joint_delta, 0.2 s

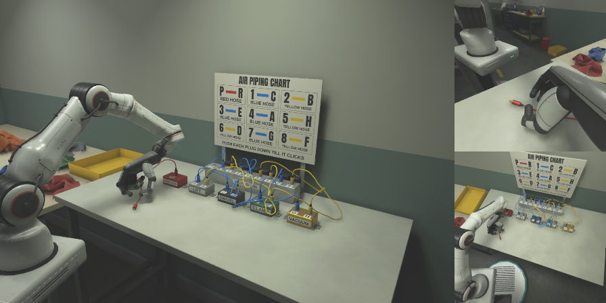R joints 19 42 81 -121 -125 105, 480 -123 28, -47 -15 -87, -29 96 0, 9, tips 24 45 155, 25 90 156, 9 61 105, -14 57 94, -31 55 84. Torso joints 471. Base. Camera -599 -744 596, 93 22 -30, 24 -97 1

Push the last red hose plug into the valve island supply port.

R514485542472540466499t499500500i500499500m500500500r500500500l500500500 B500500500
